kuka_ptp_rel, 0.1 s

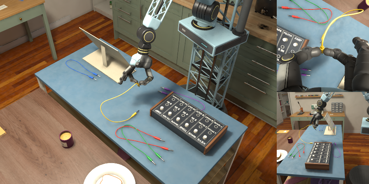R joints -19 26 -5 117 31 18 38, 698 194 219, 31 20 -93, 60 -80 3, 5, tips 0 -17 159, 30 92 177, 0 11 161, -30 91 178. Torso joints 591. Base. Camera 1332 1197 1325, -38 -60 -70, -84 54 0

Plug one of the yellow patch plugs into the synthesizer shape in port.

PTP_REL {A1 -1.87, A2 -0.87, A3 0.83, A4 2.31, A5 2.06, A6 -4.20, A7 2.41}
GRIP(0.0)
SET_thumb({thumb_x 0.0, thumb_y 1.9, thumb_z -1.0})
SET_middle({middle_x 0.0, middle_y -2.0, middle_z -2.0})
